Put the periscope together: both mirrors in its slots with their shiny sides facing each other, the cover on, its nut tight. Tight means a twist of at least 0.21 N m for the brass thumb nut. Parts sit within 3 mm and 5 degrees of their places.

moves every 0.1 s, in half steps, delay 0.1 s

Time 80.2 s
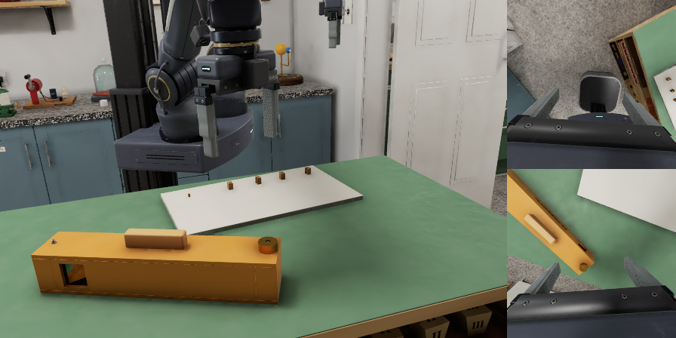C520 R495545402500600500570500571110e478470476 L559524577500600500473500404110e502454630

hold
hold
hold
R498498502
hold
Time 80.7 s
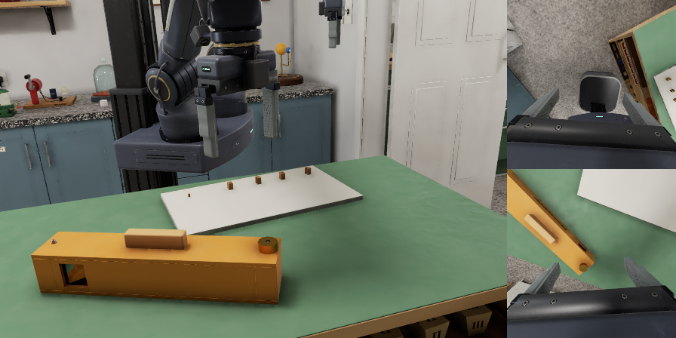C520 R495545402500600501570500571110e478470476 L559524577500600500473500404110e502454630

hold
hold
hold
hold
hold
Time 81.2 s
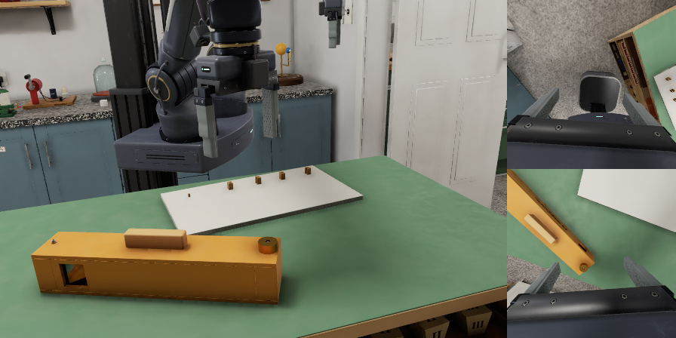C520 R495545402500600501570500571110e478470476 L559524577500600500473500404110e502454630

done
